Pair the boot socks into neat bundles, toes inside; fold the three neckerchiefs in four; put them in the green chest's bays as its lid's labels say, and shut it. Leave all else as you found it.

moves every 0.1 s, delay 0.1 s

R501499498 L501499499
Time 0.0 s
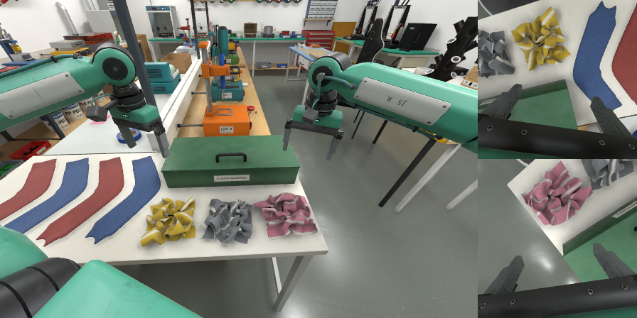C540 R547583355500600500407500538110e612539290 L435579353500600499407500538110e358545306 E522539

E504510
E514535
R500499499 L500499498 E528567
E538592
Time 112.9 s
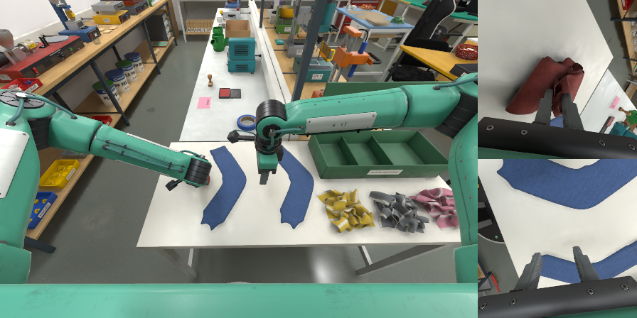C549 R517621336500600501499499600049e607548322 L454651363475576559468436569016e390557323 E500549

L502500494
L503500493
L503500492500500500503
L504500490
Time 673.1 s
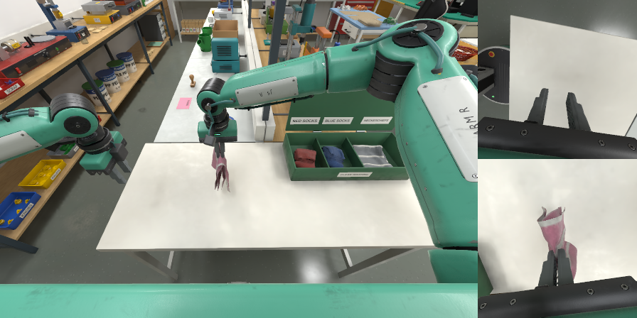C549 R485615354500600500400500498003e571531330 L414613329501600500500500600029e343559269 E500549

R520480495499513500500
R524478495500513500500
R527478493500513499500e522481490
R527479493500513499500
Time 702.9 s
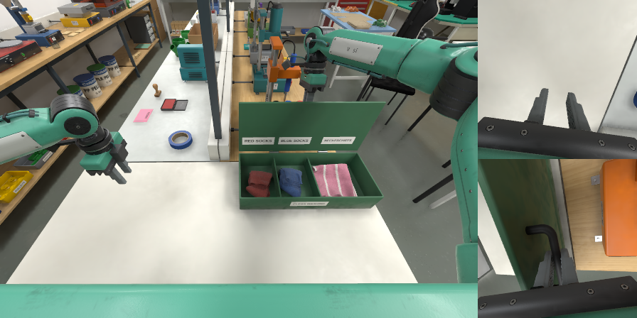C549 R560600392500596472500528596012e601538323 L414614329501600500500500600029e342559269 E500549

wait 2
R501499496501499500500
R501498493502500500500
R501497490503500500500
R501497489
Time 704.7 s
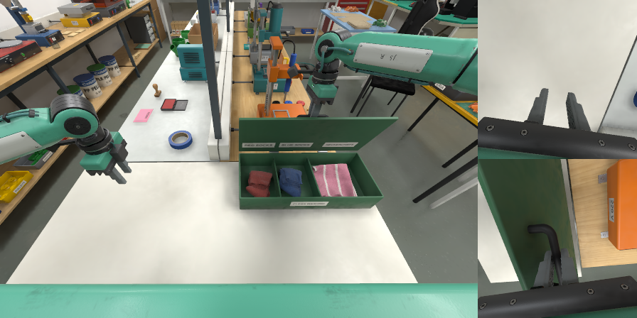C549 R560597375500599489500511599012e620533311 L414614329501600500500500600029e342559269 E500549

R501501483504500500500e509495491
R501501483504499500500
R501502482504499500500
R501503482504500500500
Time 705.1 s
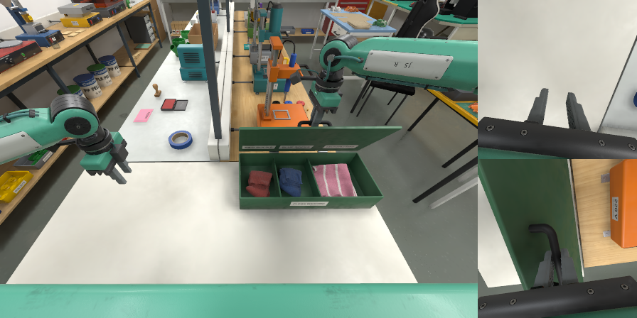C549 R560599367500600496500504600012e626531305 L414614329500600500500500600029e342559269 E500549

R501504482504500500500
R501505482503499500500
R501506482503499500500
R501506483503500500500
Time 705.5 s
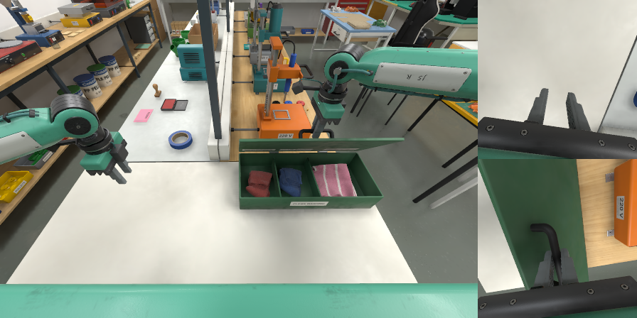C549 R560601360500600502500498600012e631532300 L414614329500600500500500600029e342559269 E500549

R501507483503500500500
R501508484503500500500
R501509484503500500500
R501509485503500500500
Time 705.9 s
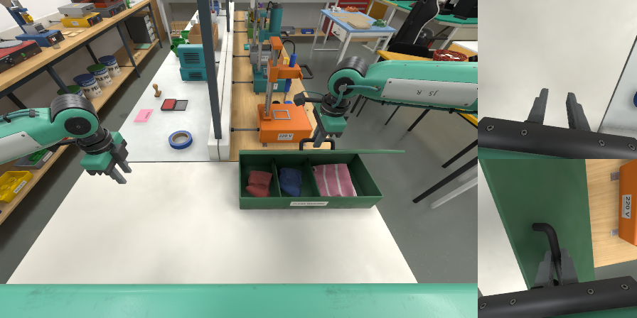C549 R560605354500600507500493600012e635534297 L414614329500600500500500600029e342559269 E500549

R501509485502500500500
R501510485502500500500
R501511486e504501496
R501511486501500500500
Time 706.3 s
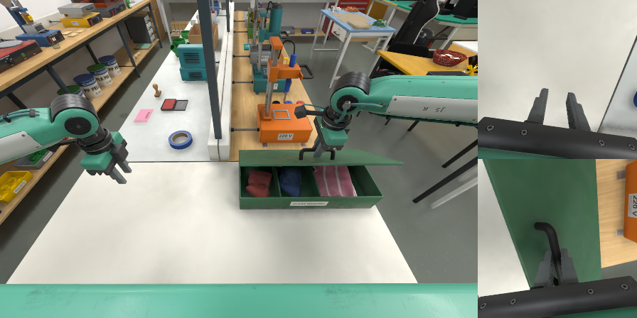C549 R560610348500599510500490599012e638535294 L414614329500600500500500600029e342559269 E500549

R501511488
R501512488501500500500
R501512489
R501512490501500500500
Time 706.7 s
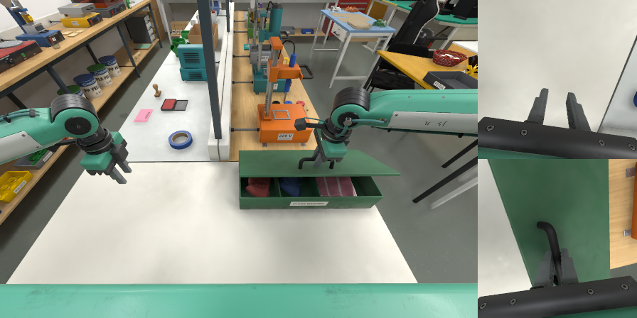C549 R560615343500599512500488599012e639538293 L414614330500600500500500600029e342559269 E500549

R500511491
R500511492501500500500
R500511492501500500500
R500511493501500500500
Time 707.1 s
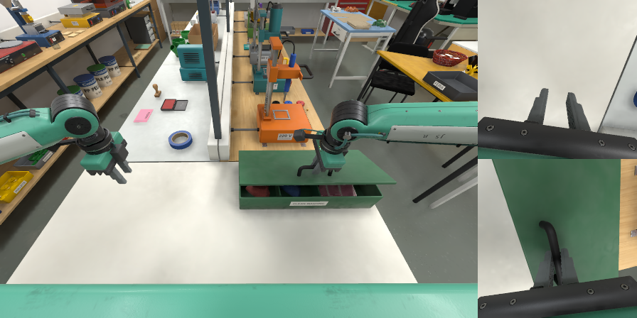C549 R560620340500599514500486599012e640539293 L413614330500600500500500600029e342559269 E500549

R500510494501500500500
R500509494
R500510495501500500500
R500509495
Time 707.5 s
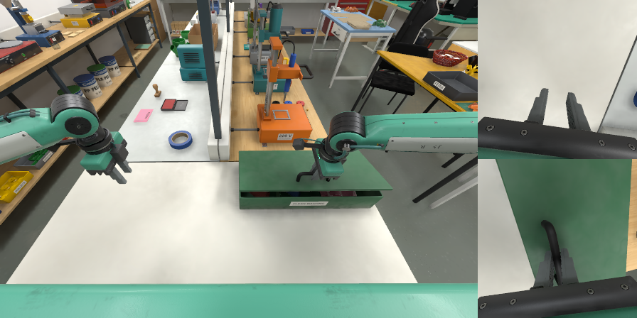C549 R560625337500599516499484599012e641543293 L413614330500600500500500600029e342559269 E500549

R500507496
R500507496500500500500
R500507497e499500502
R500506497501500500500
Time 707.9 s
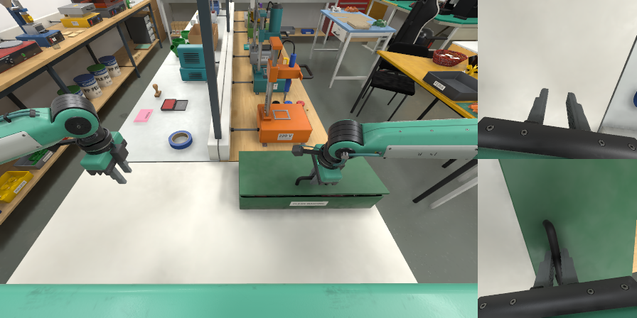C549 R560629336500599516499484599012e641544293 L413614330500600500500500600029e342559269 E500549

hold
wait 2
R500499499
R500500499500501500500
R499501499
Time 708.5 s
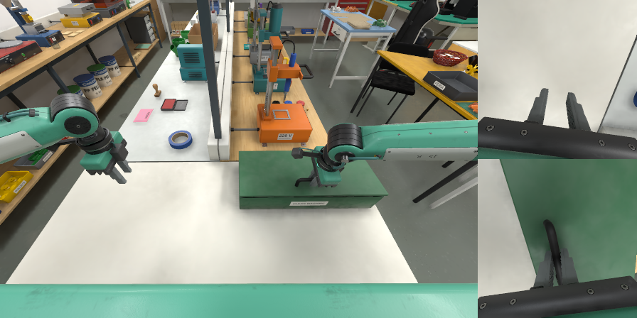C549 R560630336500599517499483599012e641544293 L413614330500600500500500600029e342559269 E500549

R499502499
R499502499
R499502499
R499501499
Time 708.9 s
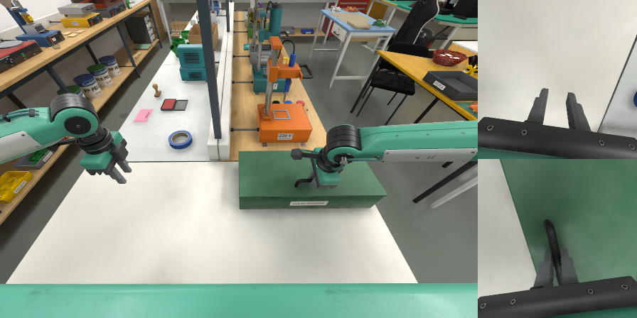C549 R560631336501599517500483599012e640544294 L413613330500600500500500600029e342559269 E500549

R499501499
R499502499
R499502499
R499501499
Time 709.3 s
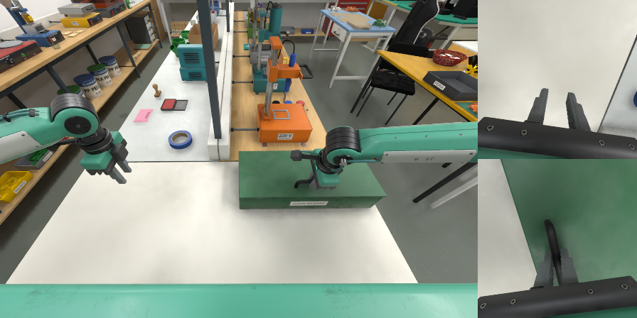C549 R560632335501599517500483599012e640545294 L413614330500600500500500600029e342559269 E500549

R500499499
hold
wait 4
R499500500500500501494
R499501500
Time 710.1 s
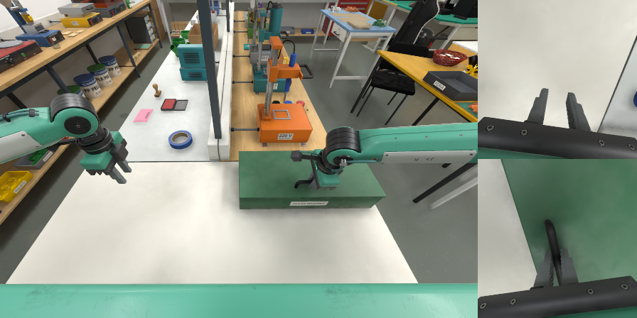C549 R560632335500599517500483599012e640545294 L413614330500600500500500600029e342559269 E500549

hold
R499501500500501501515
hold
hold
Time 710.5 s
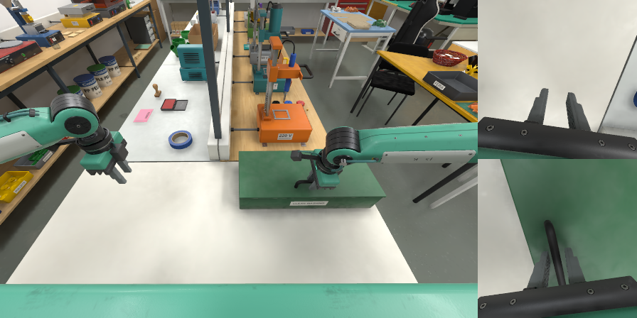C549 R560632336500599517500483599027e640545294 L413614330500600500500500600029e342559269 E500549

hold
R501499498500500500514
hold
R500499499500500500503
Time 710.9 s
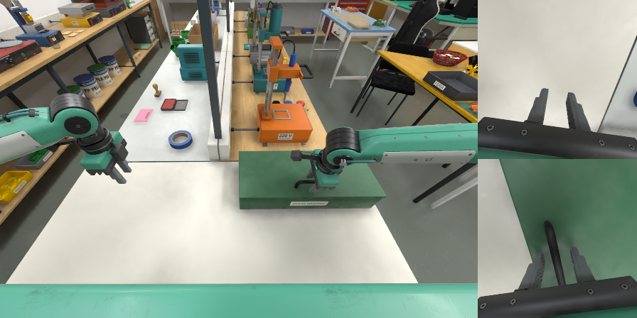C549 R560632336500599517500483599041e640545294 L413614330500600500500500600029e342559269 E500549

R500495499
R500490498500500500503
R500483496
R500477495500500500503
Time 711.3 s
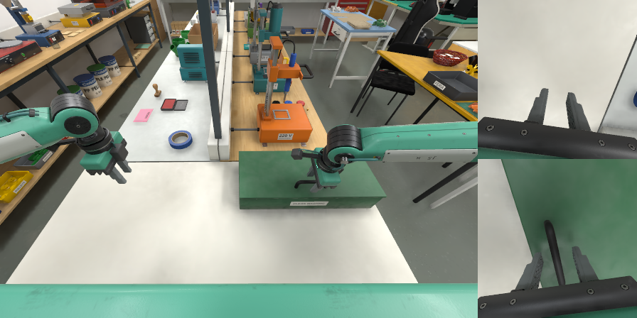C549 R559630335500599517500483599047e641544293 L413614330500600500500500600029e342559269 E500549

R500475495
R501476493500500500506
R504477490498500500500
R507477487497500500507e505490488
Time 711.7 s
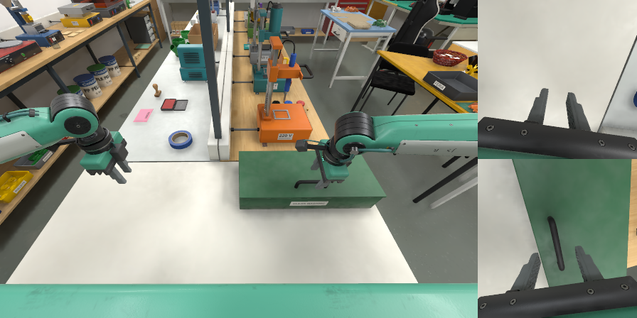C549 R560618332500599516500484599056e643540288 L414614330500600500500500600029e342559269 E500549

R512476482496500500500
R516475477495500500505
R519475475495500500500
R520476475495500500506
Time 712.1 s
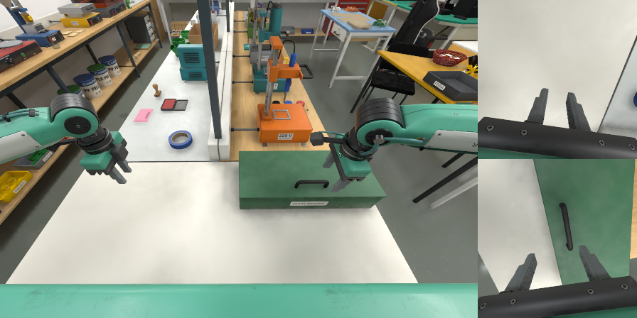C549 R565609325499599510500490599068e647538281 L414614330501600500500500600029e342559269 E500549

R520479476495500500500
R518482478495500500506
R513487483495500500500
R508491488496500500500
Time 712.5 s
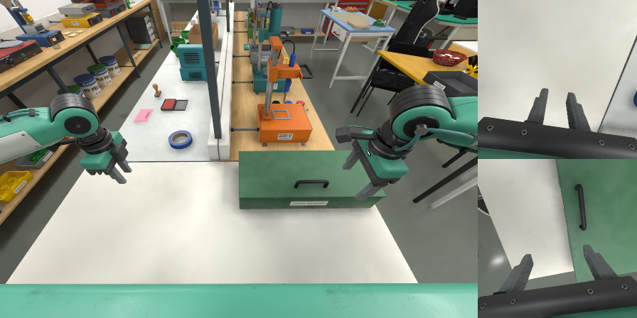C549 R573600315499600502500498600080e654541267 L413613330500600500500500600029e342559269 E500549

R504495494
R501498498499500500500
hold
hold
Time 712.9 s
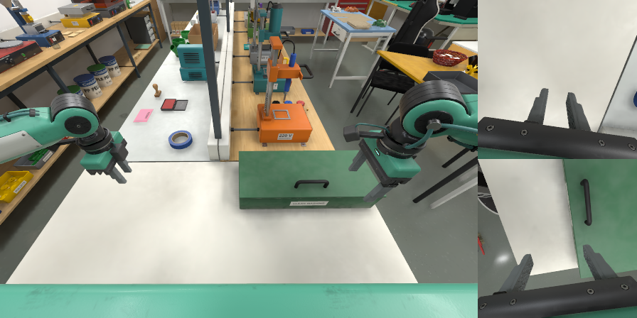C549 R574599314499600500500500600080e655541265 L413614330500600500500500600029e342559269 E500549

hold
hold
hold
hold
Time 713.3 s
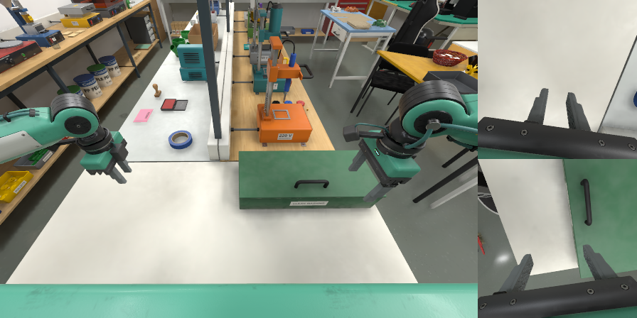C549 R574599314499600500500500600080e655541265 L413614330500600500500500600029e342559269 E500549

hold
hold
hold
hold
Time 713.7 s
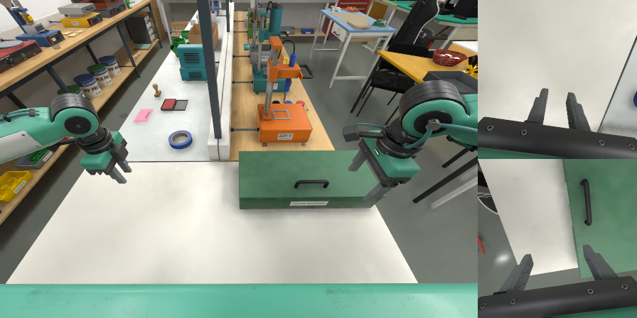C549 R574599314499600500500500600080e655541265 L413614330500600500500500600029e342559269 E500549

done
